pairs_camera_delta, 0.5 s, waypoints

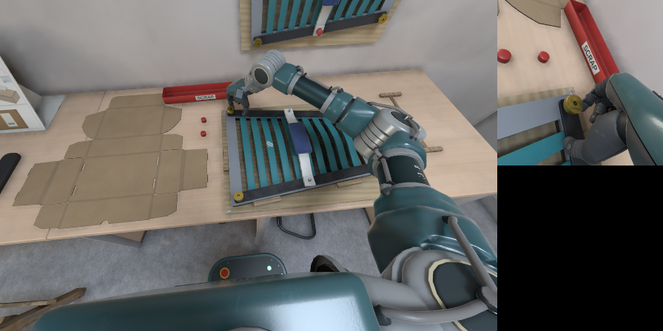R -37 -204 682, 0 49 87, -77 -55 31, 25, tips 15 21 125, 13 77 126, 6 44 75, -10 40 66, -21 39 59. Base. Head -6 60. Camera 535, 0 -49 -87

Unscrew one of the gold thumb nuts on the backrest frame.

position x=-27 y=-26 z=+13 rotation rx=-0.4 ry=-0.1 rz=-0.6 grip=-3 thumb thumb_x=-1 thumb_y=+1 thumb_z=+0 index index_x=+2 index_y=-4 index_z=+0 middle middle_x=+0 middle_y=+0 middle_z=+0 ring ring_x=+0 ring_y=+0 ring_z=+0 little little_x=+0 little_y=+0 little_z=+0 | base forward=+0 left=+1 turn_left=+0.3
